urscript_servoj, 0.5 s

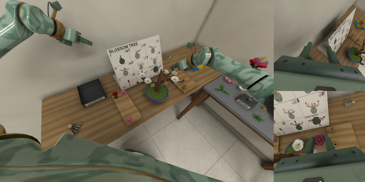R joints 84 28 -83 66 -107 51 -25, 695 -106 175, 46 48 -75, 72 -69 -1, 33. L joints 62 77 -39 107 -123 70 -6, 570 406 338, 71 -19 -67, -26 -97 0, 50. Torso joints 297. Base. Head 14 54. Camera 153 18 583, 56 14 -81, 24 -97 0
servoj([1.4607, 0.4806, -1.4430, 1.1484, -1.8757, 0.8875, -0.4401]) # right
rq_move(179) # right
servoj([1.0781, 1.3413, -0.6826, 1.8714, -2.1390, 1.2198, -0.1121]) # left
rq_move(139) # left
set_torso([0.297])
set_base([0.000, 0.000, 0.0000])
set_head([0.2470, 0.9502])

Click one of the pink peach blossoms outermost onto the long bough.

servoj([1.4558, 0.4788, -1.4433, 1.1463, -1.8781, 0.8814, -0.4380]) # right
rq_move(156) # right
set_base([0.000, 0.000, 0.0002])
